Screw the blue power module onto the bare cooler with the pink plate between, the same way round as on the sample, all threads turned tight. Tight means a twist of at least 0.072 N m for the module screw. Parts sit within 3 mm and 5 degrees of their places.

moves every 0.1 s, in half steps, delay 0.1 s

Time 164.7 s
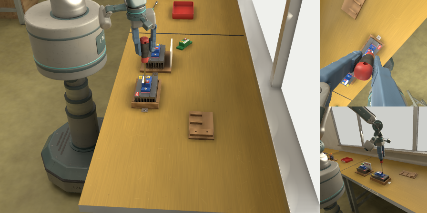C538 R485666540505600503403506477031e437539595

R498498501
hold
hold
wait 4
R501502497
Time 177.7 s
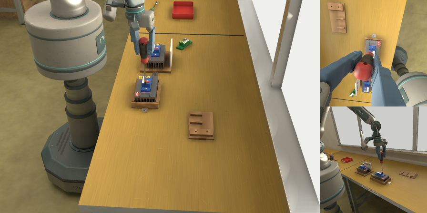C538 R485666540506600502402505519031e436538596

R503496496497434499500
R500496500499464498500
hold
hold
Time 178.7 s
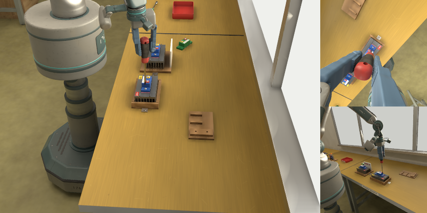C538 R486666539505600503403506477031e437540595

R499512494
R498508501
R498506505
R498506505
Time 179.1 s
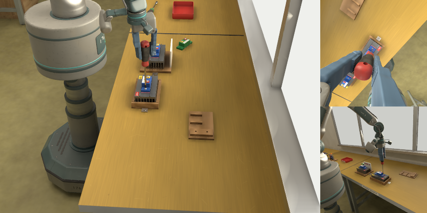C538 R486669538505600503403506477031e438541593

R499506503
R497506504500502500500
R495504504500520500500
R494504507500546500500
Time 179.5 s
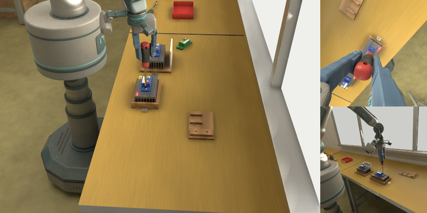C538 R486670538505600503402506479031e439542592

R494504511500574500500
R493504514500596500500
R494504516500604500500
R497504517500606500500
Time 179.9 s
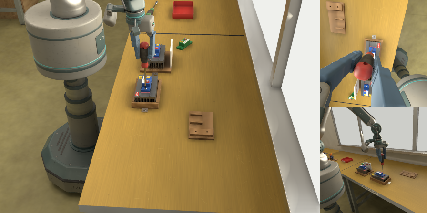C538 R485670540506600499407506537031e438540594

R501504517503606501500
R503504516502606499500
R505504515502606499500
R509504514502608499500
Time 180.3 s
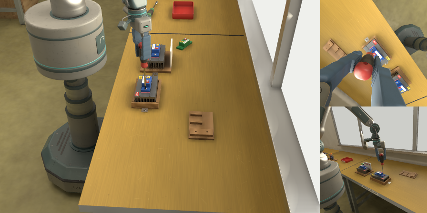C538 R486670543504600495462506592031e438539597

R511504510502608499500
R511504508501606497500
R511504506501606497500
R512504501500602496500
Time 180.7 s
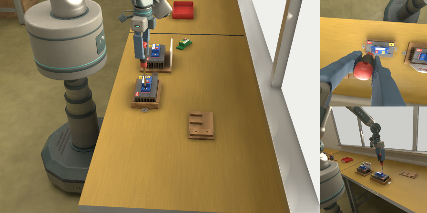C538 R488670544499600494539506592031e441539598

R509504500499584498500
R506504499499562498500
R503504501499534498500
hold
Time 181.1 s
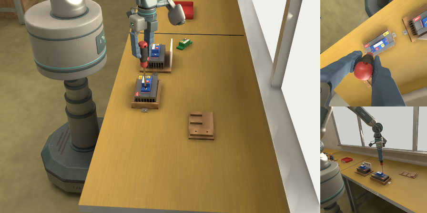C538 R490670544496600496582506557031e443541597

hold
R501504502499520498500
R504504498499542498500
R505504496497564499500
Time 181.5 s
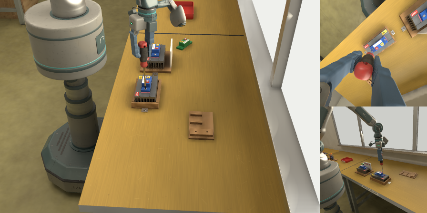C538 R491670544496600496588505546031e444541597

R506504493497582499500
R505504491497592499500
R502504490497594499500
R499504489497594499500
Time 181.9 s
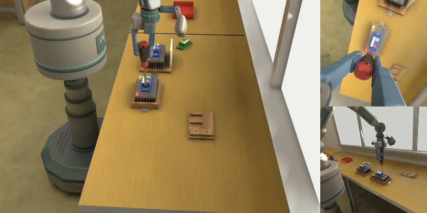C538 R492670542494600500599506487031e445543594

R497504488498590501500
R494504492496576502500
R494504496496556502500
R496502500496530502500
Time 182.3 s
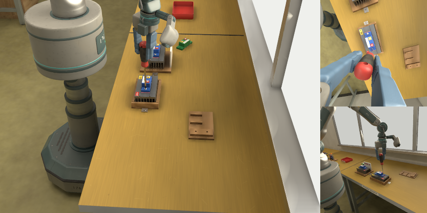C538 R492670540495600503575506434031e445545592

R496504500498512501500
hold
hold
R496504500498526501500
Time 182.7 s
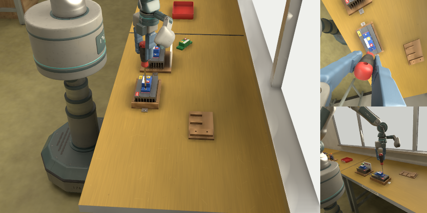C538 R492670539496600504569505428031e445545592

R492504497498550501500
R491504495499560503500
R492504497499558503500
R493504499499538503500
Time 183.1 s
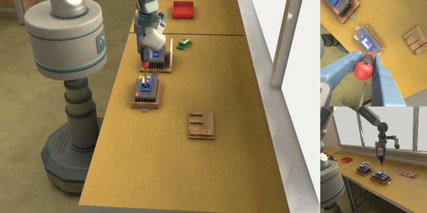C538 R491670538497600505543506410031e444545591

hold
hold
R495504504499496503500
R498502505498488501500
